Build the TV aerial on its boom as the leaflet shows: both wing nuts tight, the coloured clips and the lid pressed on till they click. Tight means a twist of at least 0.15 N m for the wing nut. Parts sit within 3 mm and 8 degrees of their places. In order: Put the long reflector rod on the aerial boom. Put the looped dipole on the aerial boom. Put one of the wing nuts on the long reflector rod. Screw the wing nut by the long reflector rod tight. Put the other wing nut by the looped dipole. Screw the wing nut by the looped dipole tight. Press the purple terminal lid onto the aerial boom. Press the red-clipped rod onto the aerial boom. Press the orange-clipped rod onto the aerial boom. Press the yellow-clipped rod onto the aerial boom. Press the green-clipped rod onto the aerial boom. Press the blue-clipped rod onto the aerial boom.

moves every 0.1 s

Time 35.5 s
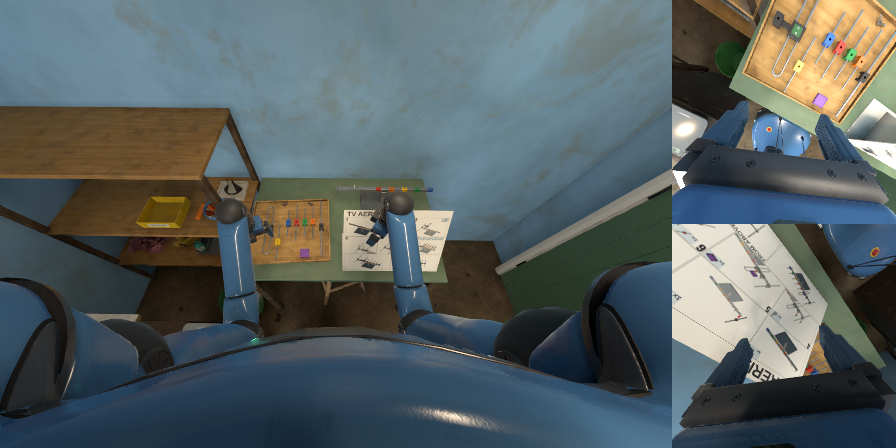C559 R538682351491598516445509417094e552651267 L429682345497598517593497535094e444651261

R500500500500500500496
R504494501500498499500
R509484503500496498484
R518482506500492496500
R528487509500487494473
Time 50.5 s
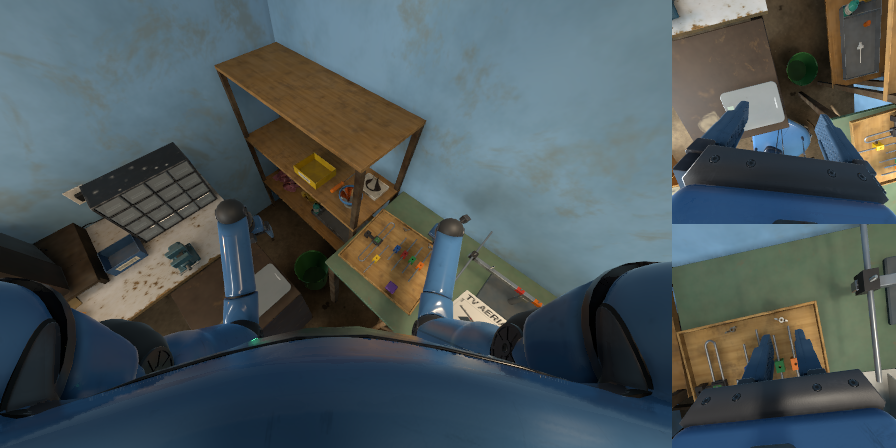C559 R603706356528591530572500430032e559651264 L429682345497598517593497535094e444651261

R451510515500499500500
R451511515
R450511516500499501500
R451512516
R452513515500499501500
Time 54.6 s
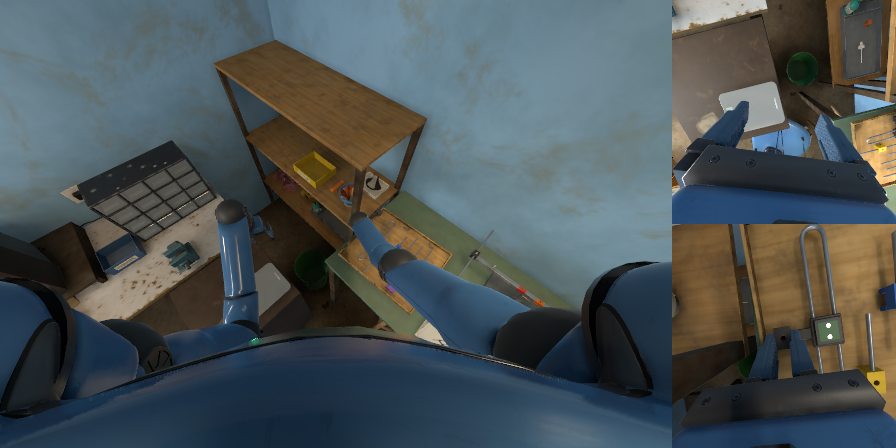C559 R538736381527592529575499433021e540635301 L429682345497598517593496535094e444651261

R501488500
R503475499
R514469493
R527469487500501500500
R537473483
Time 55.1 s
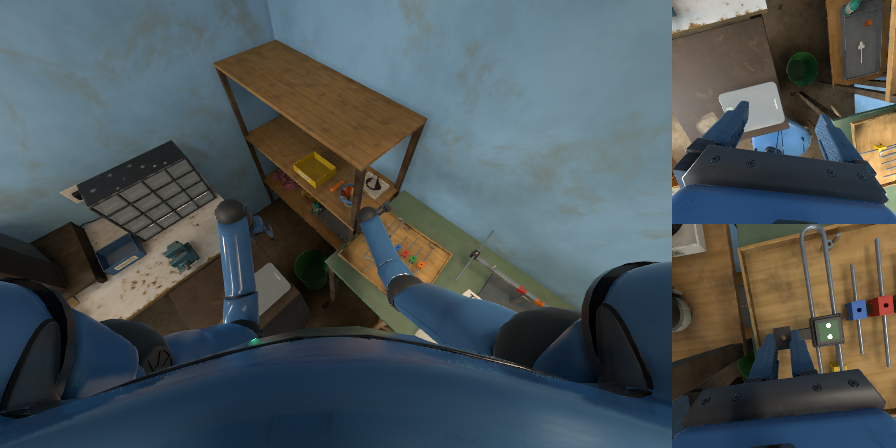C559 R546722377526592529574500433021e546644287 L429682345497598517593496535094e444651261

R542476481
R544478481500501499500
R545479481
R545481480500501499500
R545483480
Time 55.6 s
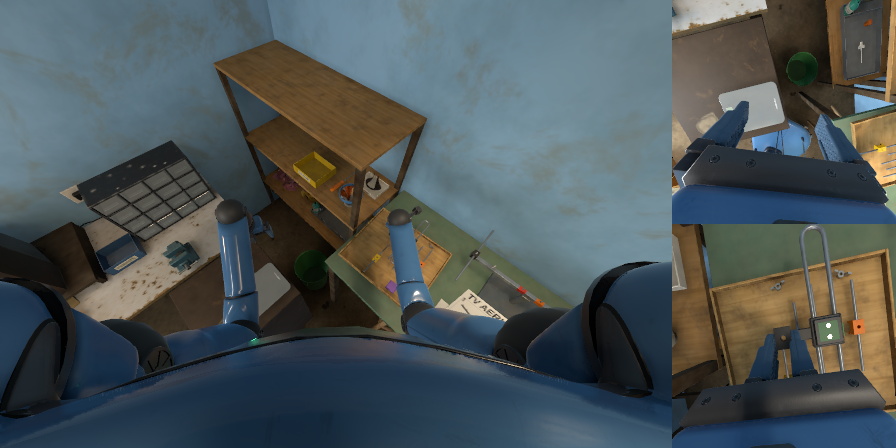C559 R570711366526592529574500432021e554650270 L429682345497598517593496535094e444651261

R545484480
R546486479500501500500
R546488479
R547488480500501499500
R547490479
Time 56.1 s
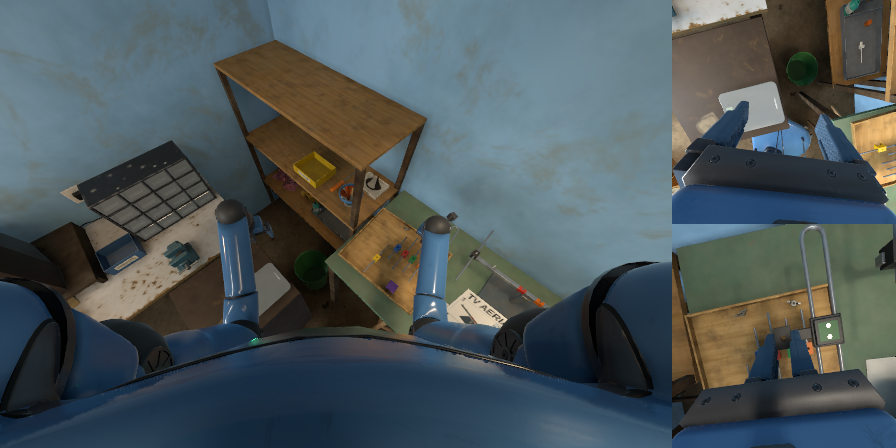C559 R596704355526592529573501432021e557652262 L429682345497598517593496535094e444651261

R546491479500501499500
R546492479
R547492479499501499500
R547492479
R547493479500502500500
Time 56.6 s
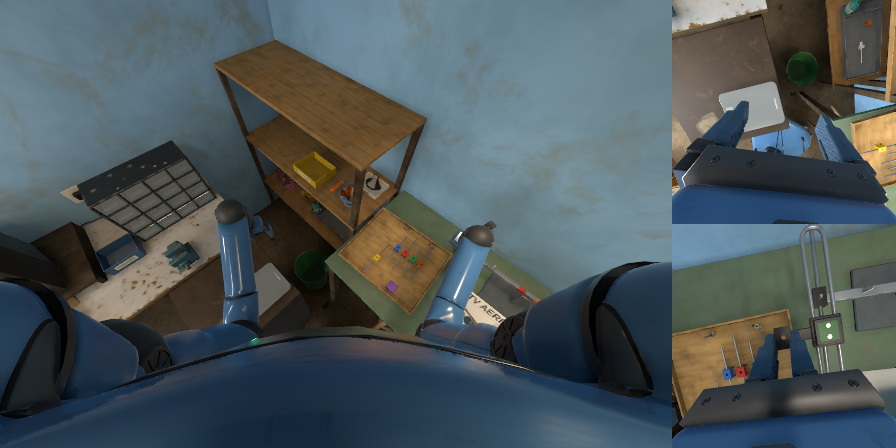C559 R622699343527592528572500431021e561652260 L429682345497598517593496535094e444651261

R547493480
R546493480
R545494480
R542495480499501499500
R536497483
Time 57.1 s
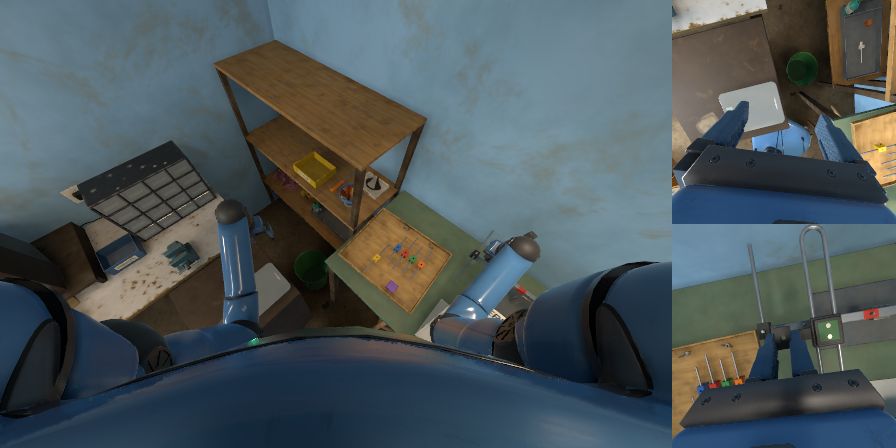C559 R647696332527592528571500429021e570650264 L429682345497598517593496535094e444651261

R528500487500501499500
R518503492
R509506496
R504504498
hold
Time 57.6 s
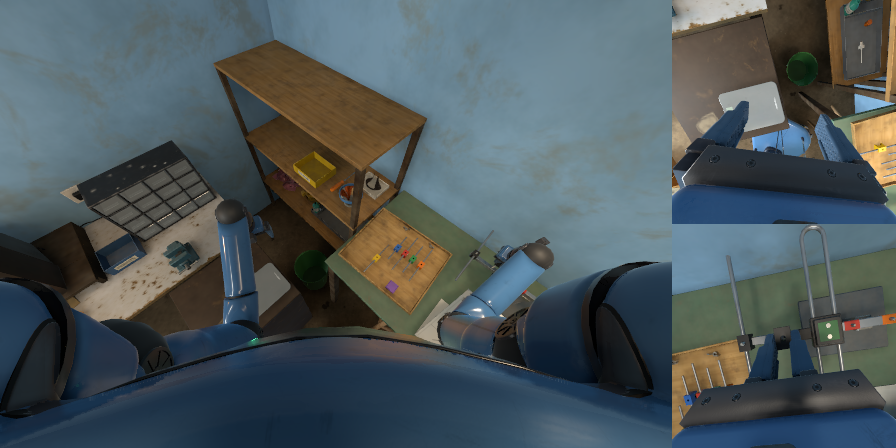C559 R654698329528592528570500429021e574649265 L429682345497598517593497535094e444651261

R499500500
hold
hold
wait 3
R500507499
R500515498
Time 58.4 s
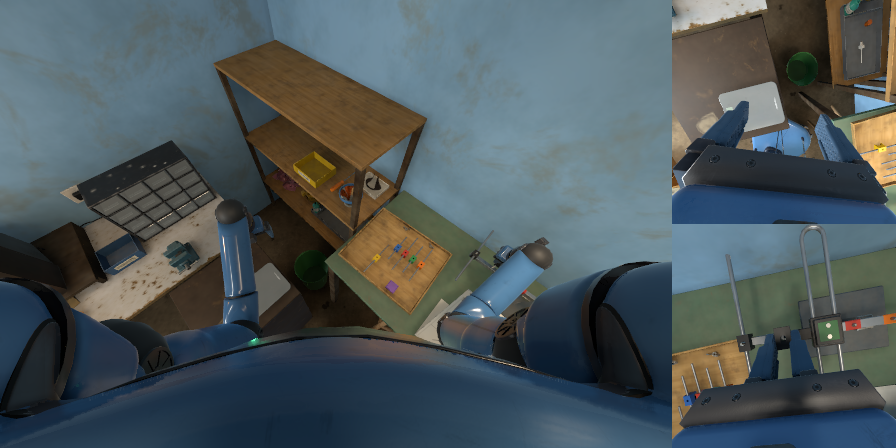C559 R654700329528592527570500429021e574649265 L429682345497598517593497535094e444651261

R500515499
R499511499
R499510500
R500511500
R500511500
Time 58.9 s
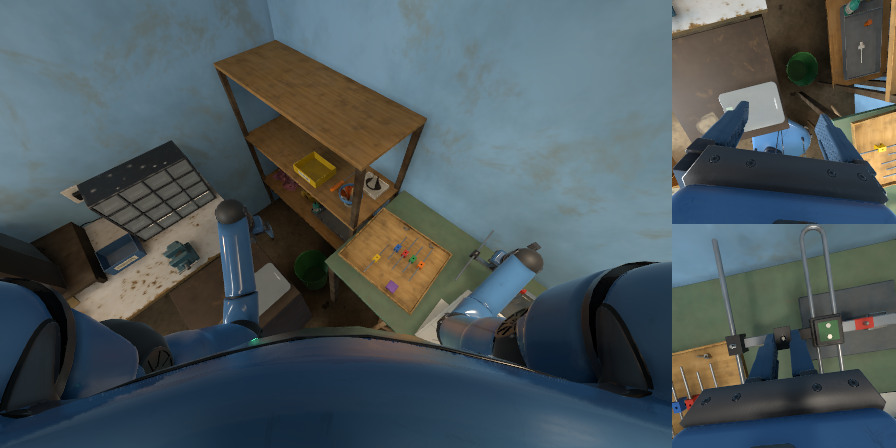C559 R654707329528592528570500429021e574649264 L429682345497598517593497535094e444651261

R500511499
R500507500
R500502500
hold
hold
R500501500500500500515
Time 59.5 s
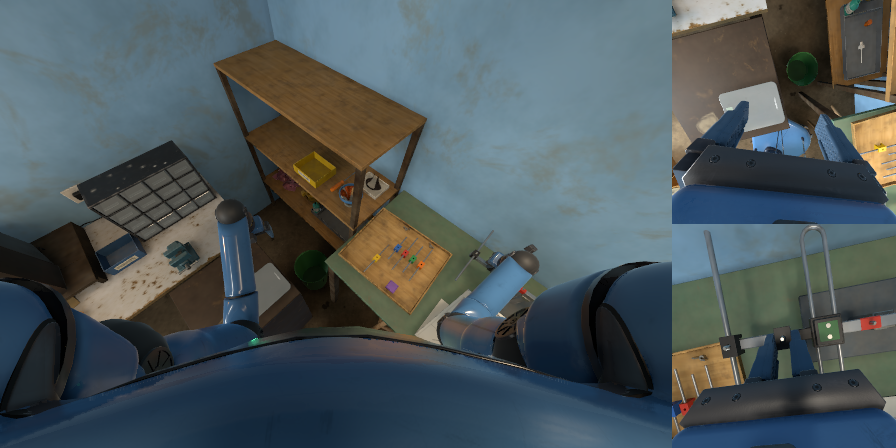C559 R654710329528592528570500429021e574649264 L429682345497598517593496535094e444651261

hold
hold
hold
hold
hold
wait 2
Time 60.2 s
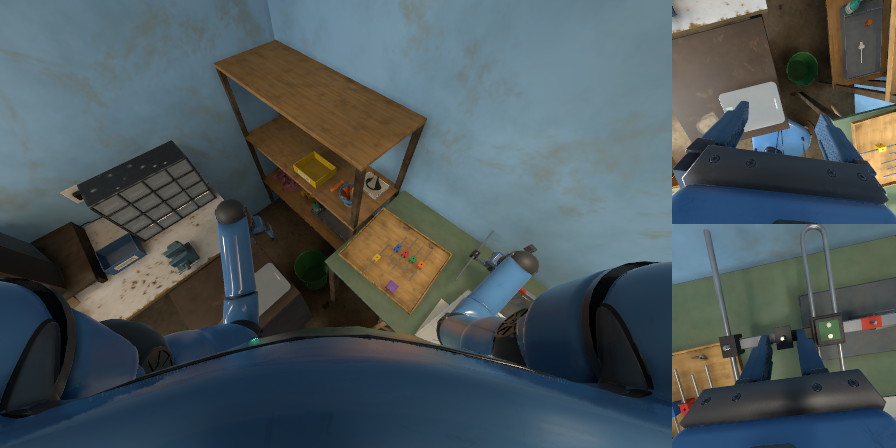C559 R654711329528592528570500429036e574649264 L429682345497598517593496535094e444651261

R499488501500499500500
R496477504499497501500
R490478510497492501500
R483484515495486501479
R480493516494484501500
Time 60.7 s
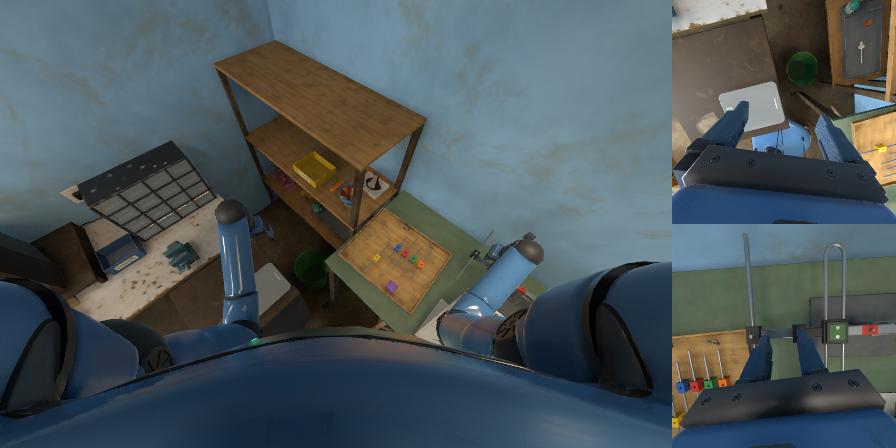C559 R648701334523594527581497441036e574649266 L429682345497598517593497535094e444651261

R480499517494484501500
R480502517494484501500
R480503517495484501500
R480504516495484502500
R480504516494483502500
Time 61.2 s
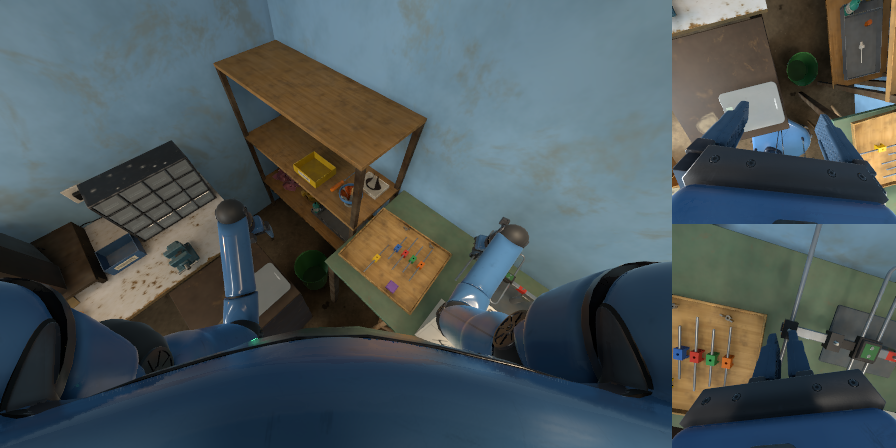C559 R637703343513597522595494469015e575648271 L429682345497598517593497535094e444651261

R480505517494483501500
R480506516495484501500
R480507516495484501500
R481507516495484501500
R481508516494484501500
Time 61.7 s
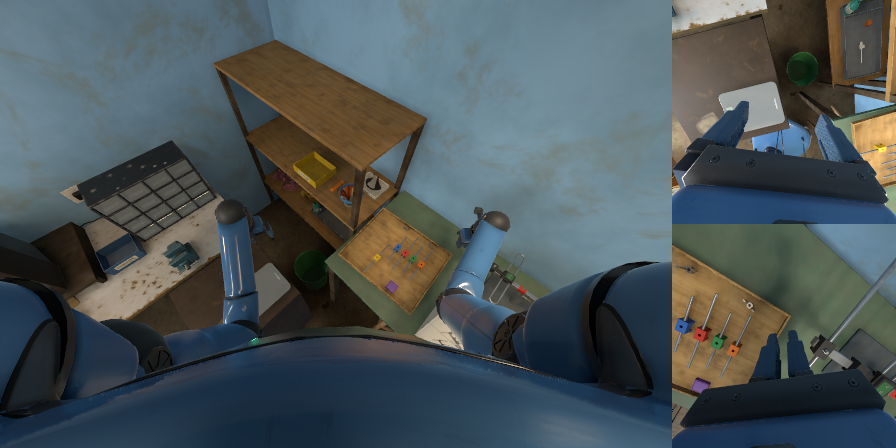C559 R627707351507599515600493498015e576645278 L429682345497598517593497535094e444651261

R481509516494484501500
R480509516495484501500
R480509516495484501500
R481510516494484501500
R482510515494485501500
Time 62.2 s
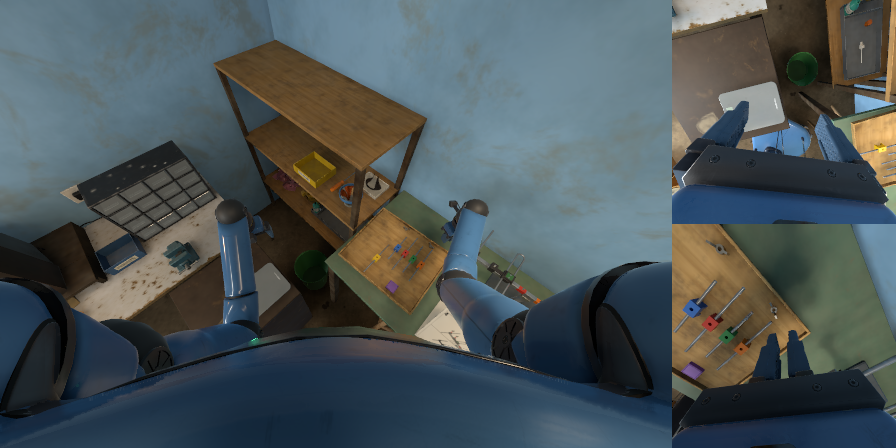C559 R615713361502600504594497533015e576641289 L429682345497598517593497535094e444651261

R485508513496487501500
R488506510497490501500
R493503505499495501500
hold
R500499499500500500500 L500499499
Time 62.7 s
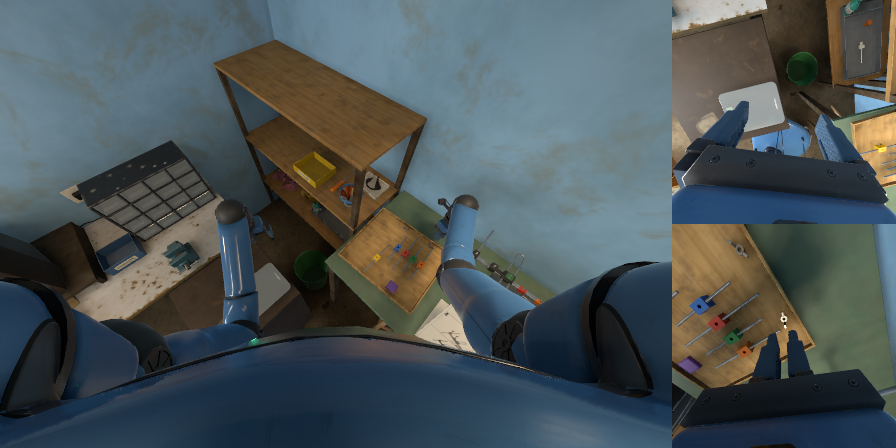C559 R611715365500600500590500544015e577637295 L429682345497598517593497535094e444651261

hold
R501500500 L500500500
R501505500e501505500 L500505500e500506500
R500513500e500514500 L500513500e500514500
R499520500e500520500 L500520500e500520500
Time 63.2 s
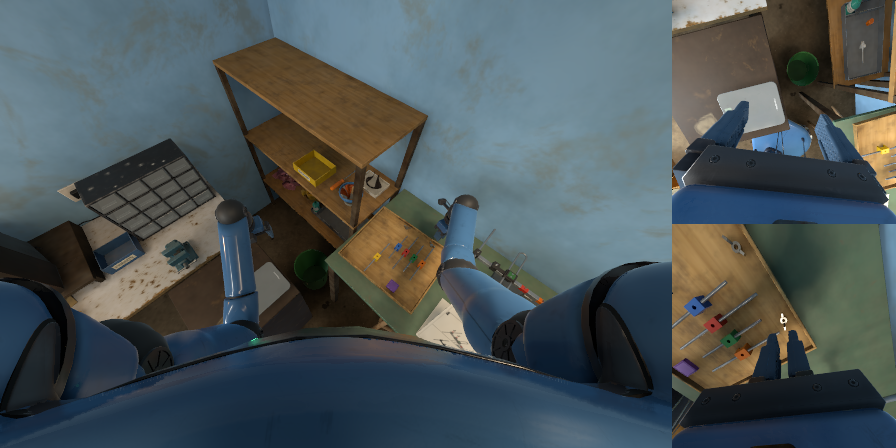C559 R611715365500600500590500544015e577636295 L429683345497598517593497535094e444650261

R500520500e500521500 L500520500e500521500
R500516500e500518500 L500516500e500518500
R500508500e500510500 L500508500e500510500
hold
hold
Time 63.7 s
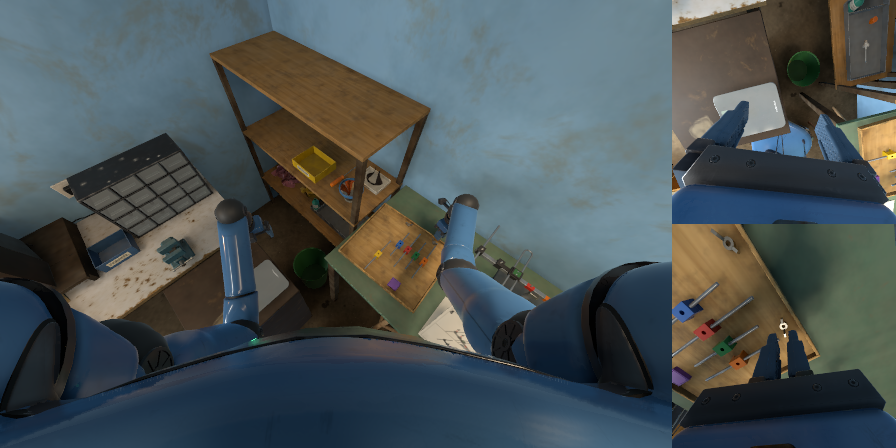C559 R611715365500600500590500544015e577637295 L429682345497598517593496535094e444652261

hold
hold
R500508499
R500516498500499501500
R500519498
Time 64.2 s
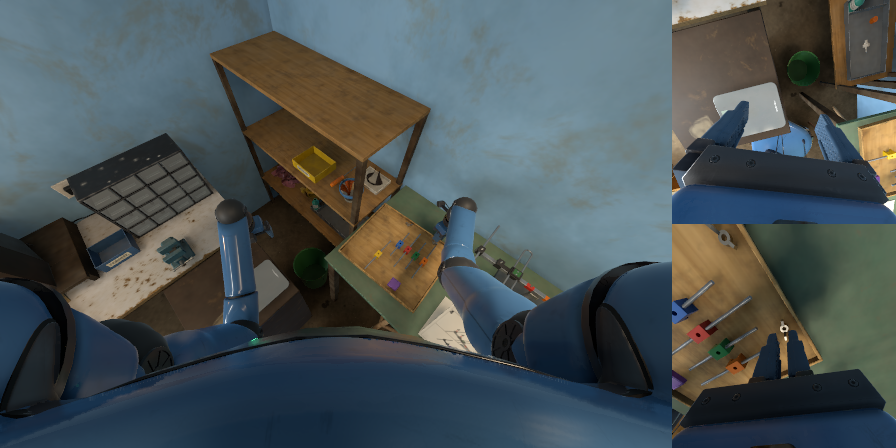C559 R611720364499600500589501545015e577636296 L429682345497598517593496535094e444651261

R500519499
R500517500
R500513500
R500507501
hold
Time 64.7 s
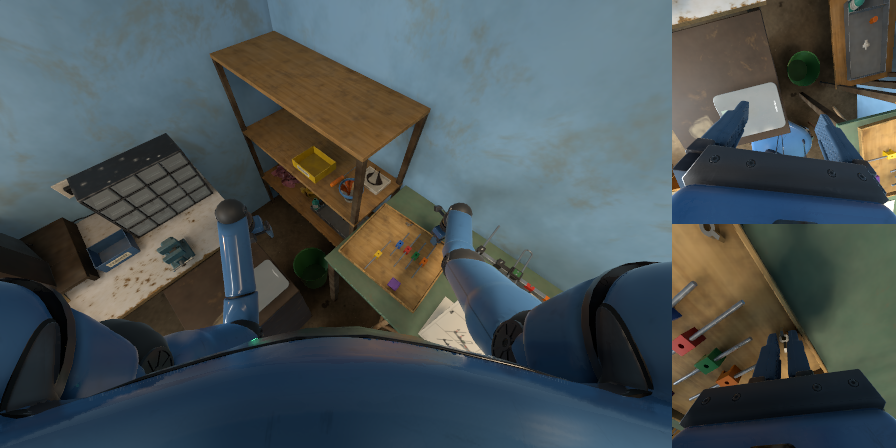C559 R611727364499600500589501545015e579633300 L429682345497598517593497535094e444651261

hold
R500499499501500500485
hold
hold
hold
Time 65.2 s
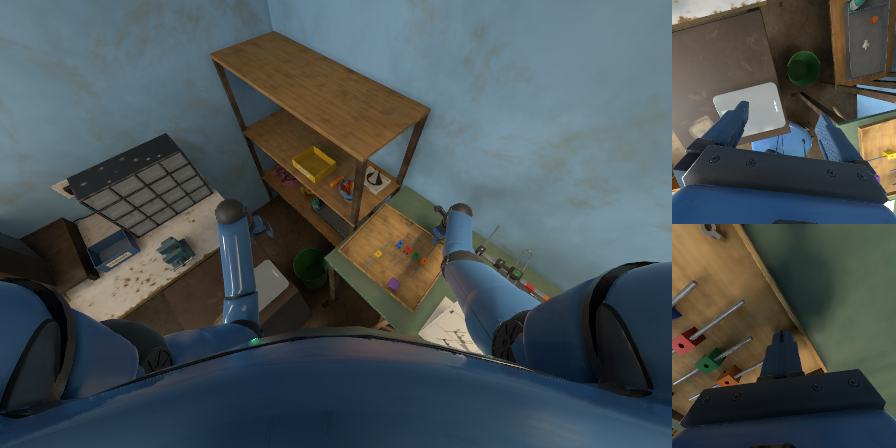C559 R611727364499600501589500545003e579634299 L429682345497598517593497535094e444651261

hold
hold
R500487500
R501475499500501500500
R505470496500506500500
R509469493499512500500
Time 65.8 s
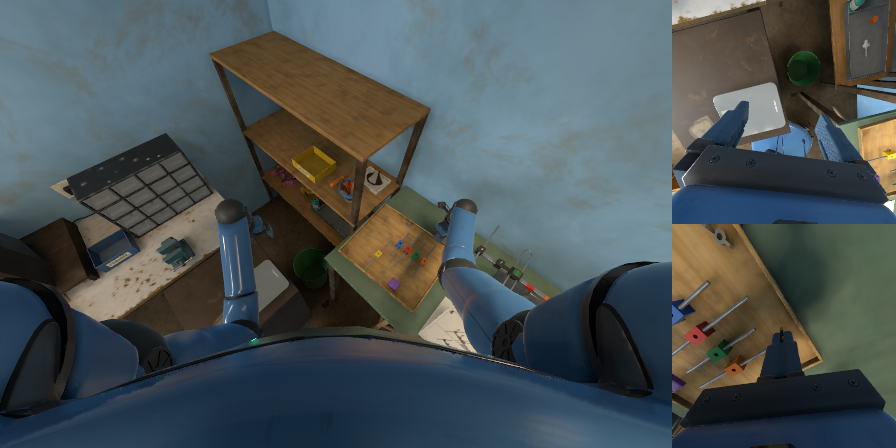C559 R612718364500600501591500541003e577637294 L429682345497598517593497535094e444651261

R512473491499515500500
R514477490500516500500
R515480489500517500500
R515480490499517500500
R514481490499517500500
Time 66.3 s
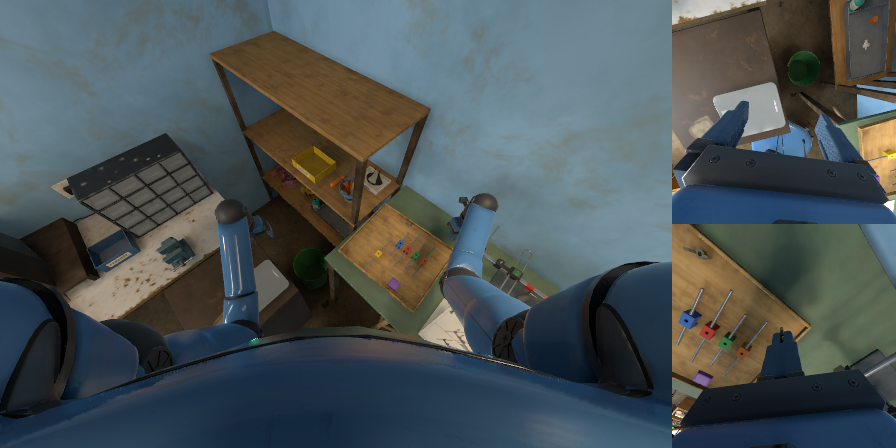C559 R619705358500600500599500511003e578639290 L429682345497598517593497535094e444651261

R514481490500517500500
R514482489500517500500
R514483489500517500500
R515485489500517500500
R515486490499517500500
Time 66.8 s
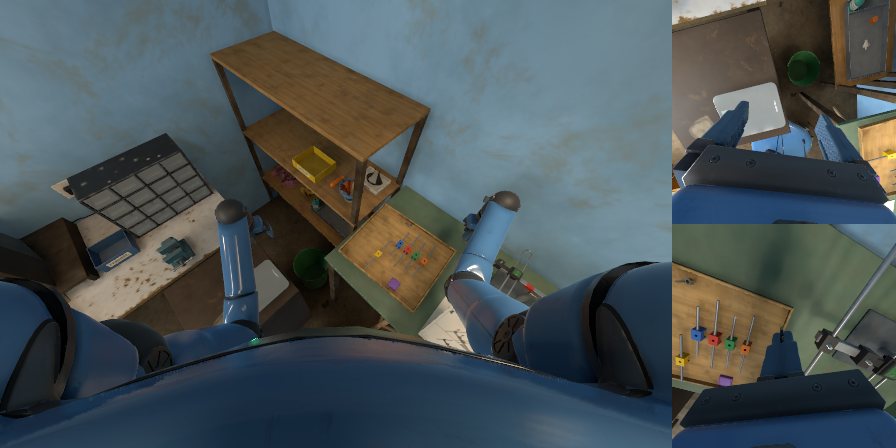C559 R628695352500600501598500478003e581640287 L429682345497598517593496535094e444651261

R515486490499517500500
R514487490500517500500
R514488490500517500500
R514489490500517500500
R514490490500517500500
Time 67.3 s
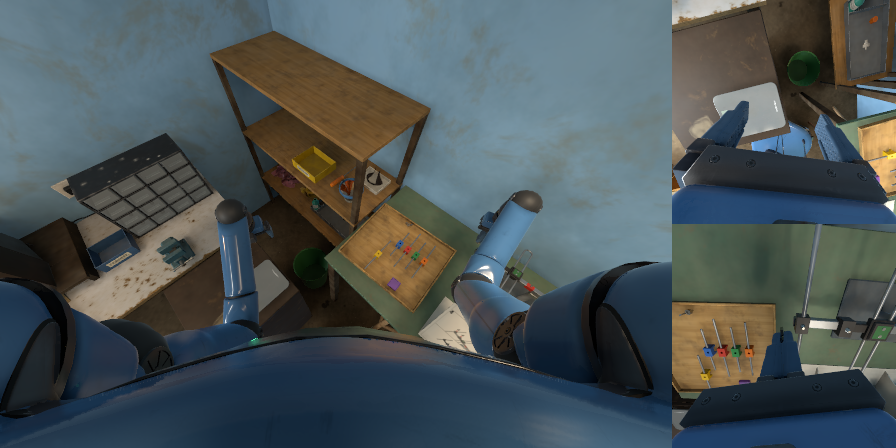C559 R636688347500600500585500447003e585639286 L429682345497598517593496535094e444651261

R512492491500515500500
R511495493500512500500
R508499494500510500500
R505503496500506500500
R503506498500503500500
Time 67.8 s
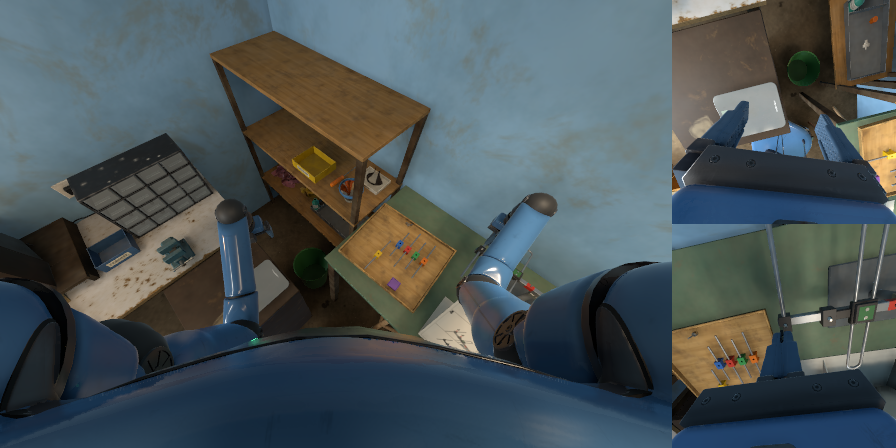C559 R641686343500600500571500430003e587639285 L429682345497598517593497535094e444651261

R501504499
hold
hold
hold
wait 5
R500507499500501500500
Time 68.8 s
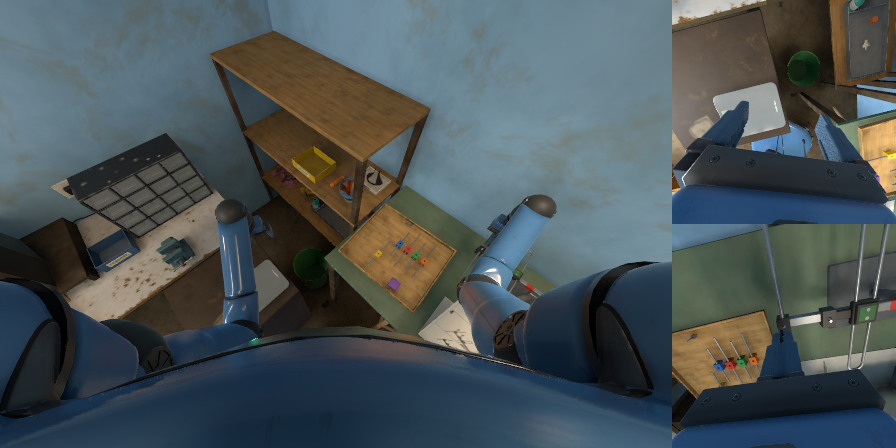C559 R641688343500600500571500429003e587639285 L429682345497598517593497535094e444651261

R500514499
R501513499
R501509500
R500507500
R499506500
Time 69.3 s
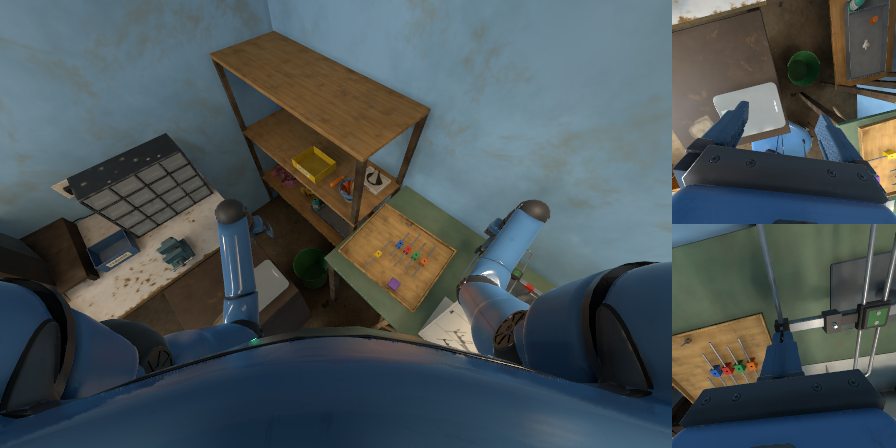C559 R641693343500600500570500429003e587639284 L429682345497598517593496535094e444651261

R499506500
R500505500
hold
hold
R501501500500523500500
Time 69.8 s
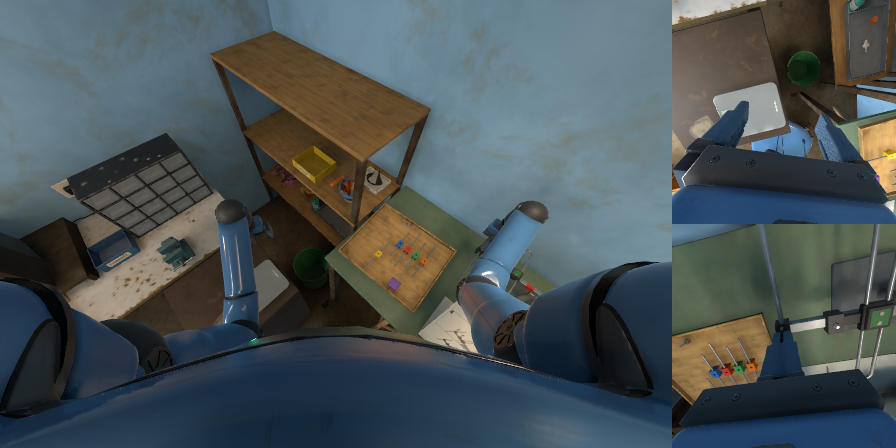C559 R641694343500600500570500429003e587639284 L429682345497598517593496535094e444651261

R501501500500546500500
R501501500500553500500
R501501500500554500500
R501501499500554500500
R501501499500554500500
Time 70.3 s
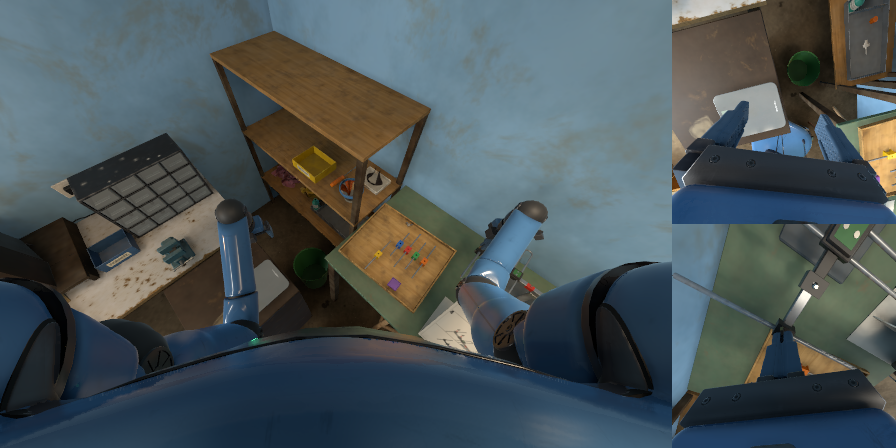C559 R641694343500600500482500402003e587639284 L429682345497598517593496535094e444651261

R501501499500554500500
R501501499500550500533
R501501498500531500500
R501501498500511500500
hold
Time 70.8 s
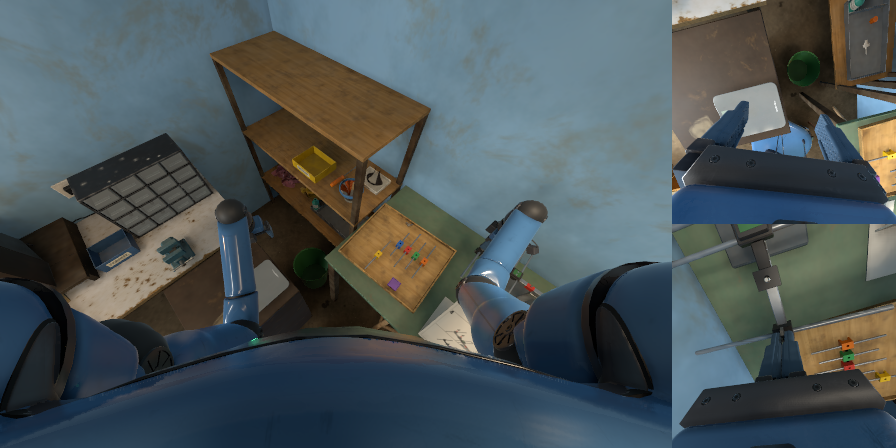C559 R641695343500600500423500436012e587639284 L429682345497598517593496535094e444651261

hold
hold
hold
hold
hold
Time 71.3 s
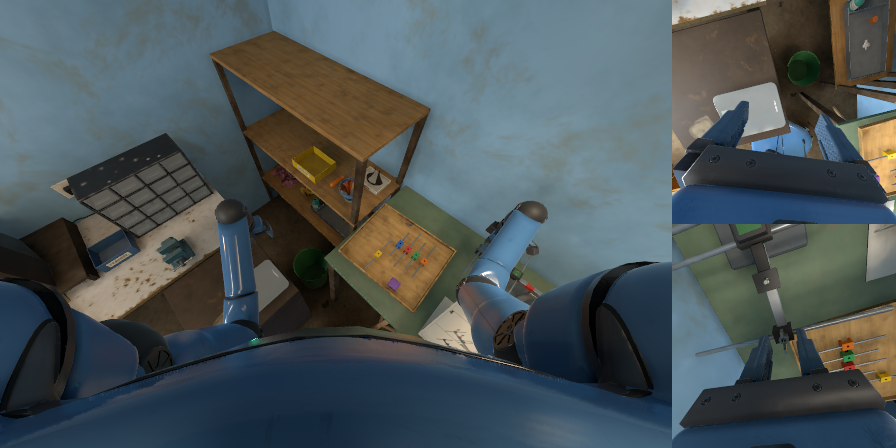C559 R641695343500600500423500436036e587639284 L429682345497598517593496535094e444651261

R501500501
R502500504
R498499510500497500500
R493499516500494500500
R494500517500494500500
